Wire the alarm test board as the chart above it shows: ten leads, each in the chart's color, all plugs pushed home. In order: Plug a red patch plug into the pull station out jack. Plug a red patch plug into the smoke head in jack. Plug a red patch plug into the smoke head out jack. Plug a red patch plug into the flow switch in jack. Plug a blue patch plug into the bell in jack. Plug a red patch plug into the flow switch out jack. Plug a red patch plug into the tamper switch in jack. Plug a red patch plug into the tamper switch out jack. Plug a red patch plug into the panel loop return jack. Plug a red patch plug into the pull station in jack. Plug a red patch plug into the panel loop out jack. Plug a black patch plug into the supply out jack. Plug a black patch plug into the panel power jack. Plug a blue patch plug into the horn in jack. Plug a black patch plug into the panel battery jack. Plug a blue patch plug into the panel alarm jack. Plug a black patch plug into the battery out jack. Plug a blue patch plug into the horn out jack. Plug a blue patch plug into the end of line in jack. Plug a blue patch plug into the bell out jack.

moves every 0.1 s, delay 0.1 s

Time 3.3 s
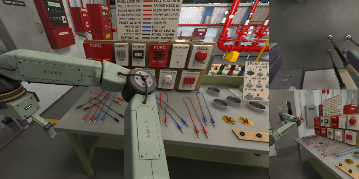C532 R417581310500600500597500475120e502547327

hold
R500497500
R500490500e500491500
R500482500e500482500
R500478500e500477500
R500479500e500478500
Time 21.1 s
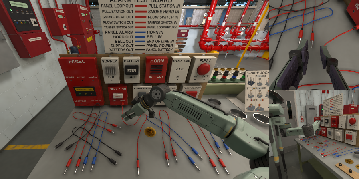C532 R490611357438577515522499597024e586577279

R511502460499453493500e492511519
R511503461500453493500e489506523
R511505462501453493500e489503522
R511507462503452493500e488501522
R511509464504452493500e489500519
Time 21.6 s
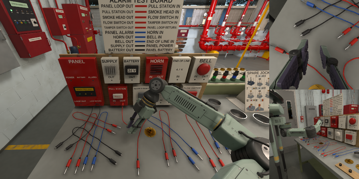C532 R496614336456585471443499582024e582581288

R510510466505452494500e489492517
R510512467506452495500e491474510
R510515469506454496500e493464504
R511521469506457497500e495468499
R509525475504468499500e499482496
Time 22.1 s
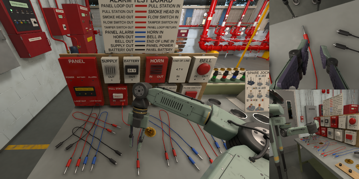C532 R501621320494591459401500514024e579569292

R507526483502483500500e502496495
R503519491e502503497
R501508497e501504499
hold
R500500500500500500500
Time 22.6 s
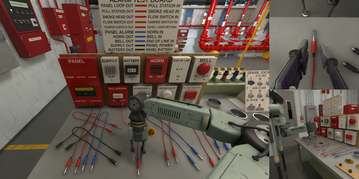C532 R503628315500592461400500499024e579568290

hold
R500507500
R500518499
R501522498
R501517499e501505500
R500511500e501502500
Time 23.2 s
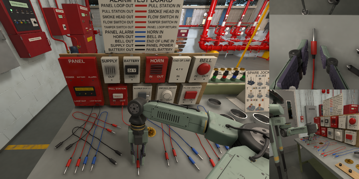C532 R503634314500592460400500498024e580572291

R500507501
hold
R500503500500500500476
hold
hold
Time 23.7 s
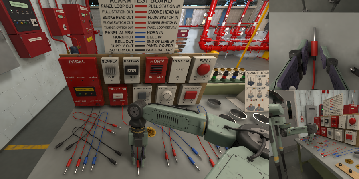C532 R504637314501592461400501498022e580573291

hold
hold
hold
hold
hold
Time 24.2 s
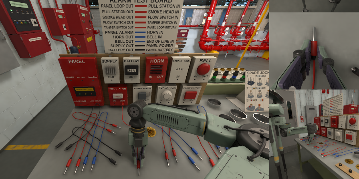C532 R504637314501592461400501499013e580573291

R499490498
R500475497500501501500
R503456498500505500500e503477488
R506446501500512500500e503470482
R509448507499526500500e508472472
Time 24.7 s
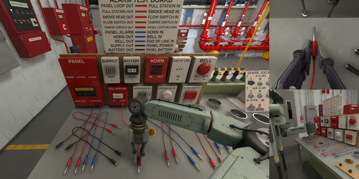C532 R504628313500592461400500501013e580568289

R512458513499539500500e510476465
R515468518499546500500e510478461
R516477521500548500500e509480459
R517485523500549500500e511497464
R519490525501548500500e510504468
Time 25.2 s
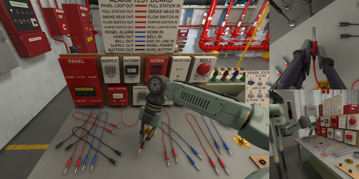C532 R510607320476592469422500562013e584555271

R521495528501548500500e507500470
R523498530500547500500e506503475
R524502532500547500500e504502479
R524506533500547499500e502496481
R525508535500548499500e501498487
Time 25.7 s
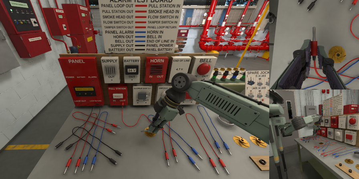C532 R521605335461592498496501600013e588557257

R525509536501546499500
R526513537501546499500e499497498
R526514538501546499500e498497506
R524515539500546499500e499502515
R523516541500545499500e497503524
